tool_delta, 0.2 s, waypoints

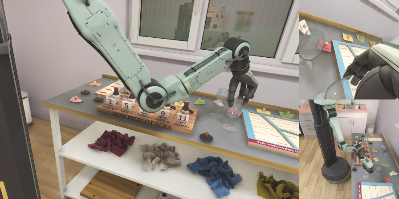R 406 289 757, 0 100 0, 86 0 51, 46, tips 19 22 148, 31 87 150, 8 87 149, -13 49 73. Base. Camera 436, 3 38 93, 100 -8 0

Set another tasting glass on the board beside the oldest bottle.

R506497487500500500485t501517497i499491499m500492498r500501498 B500500500
